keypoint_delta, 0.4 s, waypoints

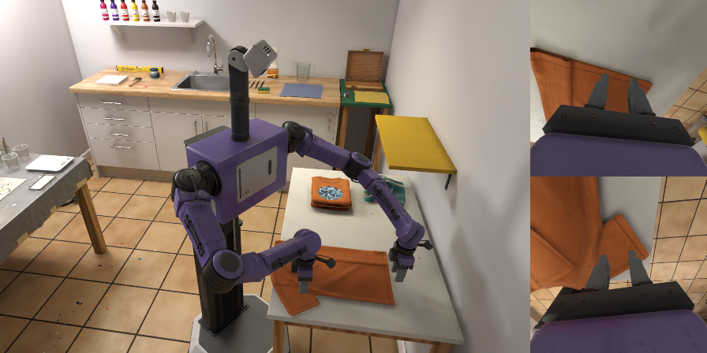R 137 1015 891, 0 100 0, -4 0 -100, 35. L 493 1019 949, 0 100 1, -4 1 -100, 36. Base. Camera 1094, 0 53 85, 100 0 0

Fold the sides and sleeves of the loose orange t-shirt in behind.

R493497504501500498501500498 L492494503503500498502500498 B500500500
